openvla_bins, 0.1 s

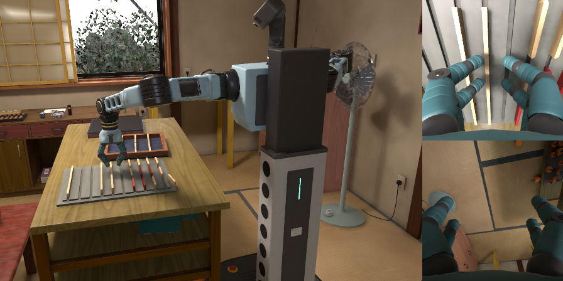R 325 -173 1915, 0 95 32, -100 3 -8, 102, tips 18 -59 131, 19 59 131, -19 59 131, -19 -59 131. L -379 81 1445, 0 95 32, 97 -8 24, 24, tips 18 20 131, 19 -20 131, -19 -20 131, -19 21 131. Base. Camera 587, 0 -95 -31

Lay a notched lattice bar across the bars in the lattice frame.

128 128 128 128 128 128 233 128 128 128 128 128 128 128 128 128 128 128 128 129 133 121 128 128 128 54 128 128 128 128 128 128 128 128 128 128 128 128 128 128 128
